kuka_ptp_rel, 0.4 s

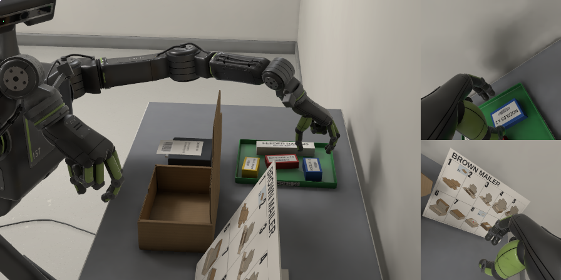R joints 117 68 -68 96 -93 103 -153, 438 -379 1145, 0 0 -100, 100 0 0, 34, tips 15 23 125, 24 71 125, 6 71 125, -10 40 66, -22 39 59. L joints 96 31 -87 52 66 -69 42, 705 293 933, -1 0 -100, -95 -30 1, 56, tips 15 -11 124, 24 -82 125, 6 -82 125, -10 -40 66, -22 -39 60. Torso joints 306. Base. Camera 913 -1204 1723, -28 84 -46, 95 32 1

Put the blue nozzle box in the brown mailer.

R: GRIP(33.8)
L: PTP_REL {A1 -3.82, A2 0.70, A3 -0.16, A4 1.43, A5 -2.10, A6 3.09, A7 2.20}
L: GRIP(56.3)
